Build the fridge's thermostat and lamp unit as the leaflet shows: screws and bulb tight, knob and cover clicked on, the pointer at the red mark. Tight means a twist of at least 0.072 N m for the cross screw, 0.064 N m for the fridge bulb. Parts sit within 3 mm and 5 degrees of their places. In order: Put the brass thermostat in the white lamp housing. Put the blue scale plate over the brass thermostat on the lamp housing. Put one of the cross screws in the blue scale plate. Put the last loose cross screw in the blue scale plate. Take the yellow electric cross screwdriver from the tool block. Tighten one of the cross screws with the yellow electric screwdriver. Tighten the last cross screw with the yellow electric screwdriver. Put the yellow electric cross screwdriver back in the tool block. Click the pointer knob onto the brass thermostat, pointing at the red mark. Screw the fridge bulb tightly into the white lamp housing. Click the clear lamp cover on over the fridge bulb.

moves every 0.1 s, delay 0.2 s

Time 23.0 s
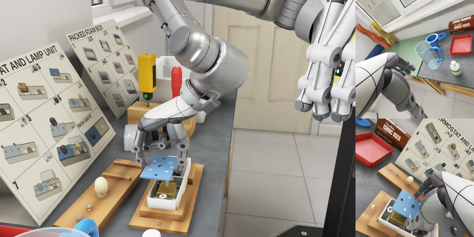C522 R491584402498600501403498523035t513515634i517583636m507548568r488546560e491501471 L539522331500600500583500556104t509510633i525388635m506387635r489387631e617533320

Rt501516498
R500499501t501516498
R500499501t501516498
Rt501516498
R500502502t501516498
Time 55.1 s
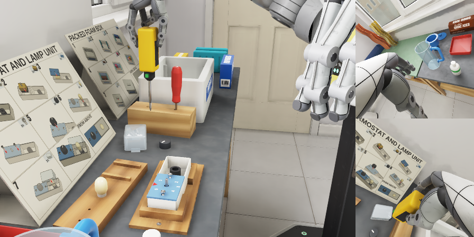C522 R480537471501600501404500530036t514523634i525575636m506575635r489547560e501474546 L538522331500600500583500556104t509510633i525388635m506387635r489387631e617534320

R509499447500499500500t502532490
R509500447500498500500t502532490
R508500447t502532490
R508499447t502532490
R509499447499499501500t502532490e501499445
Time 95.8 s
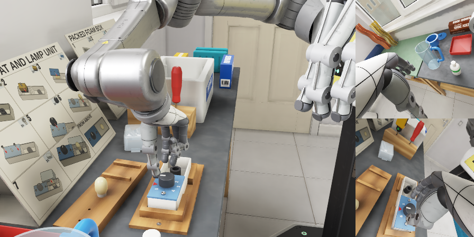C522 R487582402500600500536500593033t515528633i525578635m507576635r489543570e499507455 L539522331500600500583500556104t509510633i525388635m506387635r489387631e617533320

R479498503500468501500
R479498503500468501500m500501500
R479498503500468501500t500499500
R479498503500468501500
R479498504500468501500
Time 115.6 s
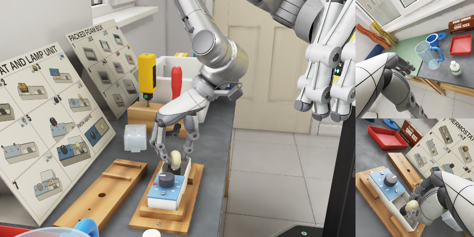C522 R496589424500600500401500485017t516534634i526568635m507567635r489543569e493480484 L539522331500600500583500556104t509510633i525388635m506387635r489387631e617534320

Rt501517495r500500497
Rt501517494r500500497
Rt501517494r500501497
R500500501499513500500t501517494r500501497
R500500501499536500500t501517495i498491497r500501497
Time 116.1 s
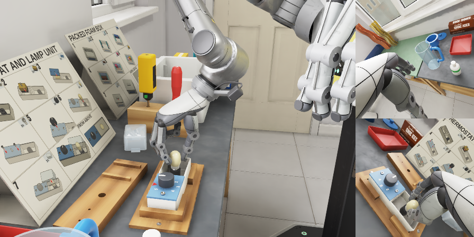C522 R496589424500600500401500485016t516535634i526568635m506567635r489543565e493480484 L539522331500600500583500556104t509510633i525388635m506387635r489387631e617533320

R500500500500553500500t501518494m500492497r500501498e505518467
R500500499500560500500t501521493i498489496m500491496
R500500499500561500500t502524492i498489496m500490496r500502499
R500500501500561499500t502525491i498488496
R500500501500561499500t502525491
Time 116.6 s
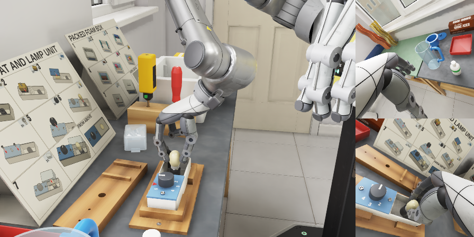C522 R496589423499600499418500558016t516534634i526568635m506566635r489545561e494489471 L539522330500600500583500556104t509510633i525388635m506387635r489387631e617534320

R500500501500561500500t501524491m500489495e495526495
R500500501500561500500t501524491
R499500501499561500500t501524491
R499500501499561500500t501524491
R499500502499561500500t501524491e487517526
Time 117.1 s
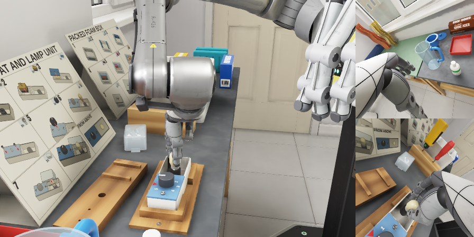C522 R496590423499600500513500599016t516535634i526568635m507566635r489547560e491502471 L539522330500600500583500556104t509510633i525388635m506387635r489387631e617534320

R499500502499561499500t501524491
R499500502499561499500t501524491
R499500502499561500500t501524491
R499500502499561500500t501524491
R499500503498561500500t501524491e493496556
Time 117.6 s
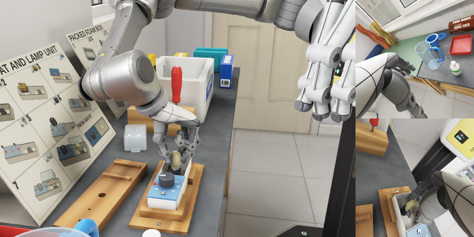C522 R496590423499600501594500534016t516535634i526568635m507566635r489547560e484508490 L539522331500600500583500556104t509510633i525388635m506387635r489387631e617534320

R499500503498561500500t501524491
R500500502499561500500t501524491
R500500502499561500500t501524491
R501499502498549500500t500513496i499494498m500495498
R501499502498525500500t500499500i500499500m500499500
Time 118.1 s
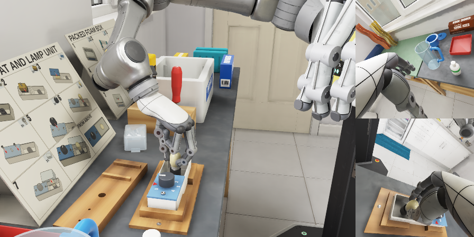C522 R496590423500600501574501433016t516535634i526568635m507566635r489547560e483502516 L539522331500600500583500556104t509510633i525388635m506387635r489387631e617534320

R501499501499507500500i500501500m500501500
hold
Rt500500499i500501500m500501500
Rt500499500i500501500m500501500
Rt499495500i500505500m500505500
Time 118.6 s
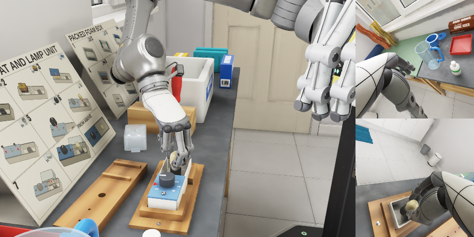C522 R496590424500600500548500412020t516533634i526569635m507568635r489547560e484499520 L538522331500600500583500556104t509510633i525388635m506387635r489387631e617534320

Rt499495500i499506500m500507500r500498505
Ri499504500r500497507
Ri499500500m500502500r500497507
R500499500500487500500i500499500r500499506
R500500500500464500500m500499500
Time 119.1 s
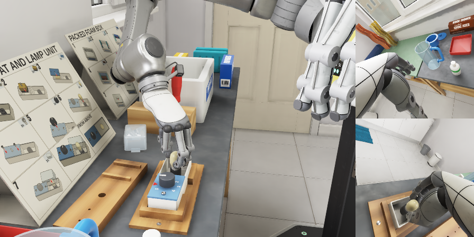C522 R496590424500600500548500412031t515527634i525575635m507575635r489544566e484499520 L538522331500600500583500556104t509510633i525388635m506387635r489387631e617534320

R500500500500447500500
R501500499500440500500r500500501
R502499499501439500500e501510441
R502498499501439500500
R502498499501439501500
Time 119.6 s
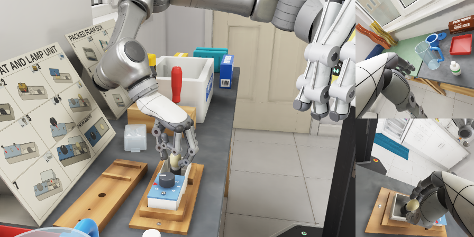C522 R495590424500600499595500469031t515527634i525574635m507574635r489543571e482508503 L538522331500600500583500556104t509510633i525388635m506387635r489387631e617534320

R502499499501439501500
R501499499502439501500
R501499500502438501500e516490453
R502499500501439502500
R502498501501439502500
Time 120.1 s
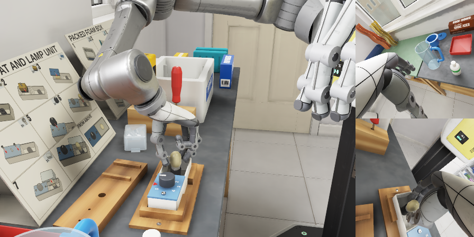C522 R496590423501600499571500570031t515527634i526574635m507574635r489543571e487506478 L538522331500600500583500556104t509510633i525388635m506387635r489387631e617533320

R502498501501439501500
R501498501501439501500e512477485
R500499501501439501500
R501499501500439501500
R501498501500439501500
